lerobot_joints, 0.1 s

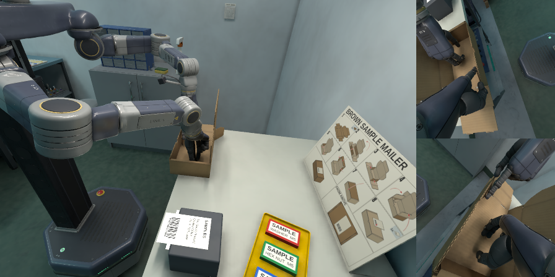R joints 24 83 -100 69 98 -57 -46, 555 -65 822, 11 -25 -96, 9 96 -24, 36, tips 15 21 124, 23 70 123, 6 74 125, -10 40 66, -21 39 59. L joints 32 87 -95 83 91 -78 -22, 480 143 865, -15 48 -87, -26 83 50, 0, tips 31 -83 87, 30 -150 87, 5 -40 64, -10 -38 59, -21 -38 54. Torso joints 520. Base. Camera 625 -649 1319, -3 83 -56, 99 8 6
{"right_j1.pos": 23.7, "right_j2.pos": 83.3, "right_j3.pos": -99.7, "right_j4.pos": 68.6, "right_j5.pos": 98.2, "right_j6.pos": -57.0, "right_j7.pos": -46.3, "right_grip.pos": 37, "right_thumb_x.pos": 15.1, "right_thumb_y.pos": 21.2, "right_thumb_z.pos": 124.1, "right_index_x.pos": 23.5, "right_index_y.pos": 69.5, "right_index_z.pos": 123.4, "right_middle_x.pos": 5.8, "right_middle_y.pos": 74.3, "right_middle_z.pos": 125.0, "right_ring_x.pos": -9.8, "right_ring_y.pos": 40.2, "right_ring_z.pos": 66.5, "right_little_x.pos": -20.9, "right_little_y.pos": 39.1, "right_little_z.pos": 59.3, "left_j1.pos": 32.1, "left_j2.pos": 87.4, "left_j3.pos": -95.1, "left_j4.pos": 82.8, "left_j5.pos": 90.8, "left_j6.pos": -78.2, "left_j7.pos": -22.0, "left_grip.pos": 0, "left_thumb_x.pos": 30.9, "left_thumb_y.pos": -82.9, "left_thumb_z.pos": 87.2, "left_index_x.pos": 30.4, "left_index_y.pos": -150.4, "left_index_z.pos": 87.1, "left_middle_x.pos": 5.3, "left_middle_y.pos": -40.0, "left_middle_z.pos": 63.8, "left_ring_x.pos": -9.6, "left_ring_y.pos": -37.9, "left_ring_z.pos": 59.3, "left_little_x.pos": -21.2, "left_little_y.pos": -38.1, "left_little_z.pos": 54.2, "t1.pos": 519.7, "forward.pos": 0.0, "left.pos": 0.0, "turn_left.pos": 0.0}

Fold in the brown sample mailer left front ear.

{"right_j1.pos": 22.6, "right_j2.pos": 82.3, "right_j3.pos": -101.3, "right_j4.pos": 67.3, "right_j5.pos": 96.9, "right_j6.pos": -56.3, "right_j7.pos": -46.0, "right_grip.pos": 56, "right_thumb_x.pos": 15.2, "right_thumb_y.pos": 21.5, "right_thumb_z.pos": 124.4, "right_index_x.pos": 26.5, "right_index_y.pos": 103.6, "right_index_z.pos": 123.2, "right_middle_x.pos": 5.3, "right_middle_y.pos": 75.9, "right_middle_z.pos": 126.4, "right_ring_x.pos": -9.8, "right_ring_y.pos": 40.2, "right_ring_z.pos": 66.2, "right_little_x.pos": -21.4, "right_little_y.pos": 39.5, "right_little_z.pos": 58.8, "left_j1.pos": 32.1, "left_j2.pos": 87.4, "left_j3.pos": -95.0, "left_j4.pos": 82.4, "left_j5.pos": 91.1, "left_j6.pos": -78.4, "left_j7.pos": -22.7, "left_grip.pos": 0, "left_thumb_x.pos": 30.9, "left_thumb_y.pos": -83.0, "left_thumb_z.pos": 87.2, "left_index_x.pos": 26.3, "left_index_y.pos": -149.8, "left_index_z.pos": 87.8, "left_middle_x.pos": 5.3, "left_middle_y.pos": -40.0, "left_middle_z.pos": 63.7, "left_ring_x.pos": -9.7, "left_ring_y.pos": -38.0, "left_ring_z.pos": 59.2, "left_little_x.pos": -20.7, "left_little_y.pos": -38.2, "left_little_z.pos": 54.7, "t1.pos": 518.5, "forward.pos": 0.0, "left.pos": 0.0, "turn_left.pos": 0.0}
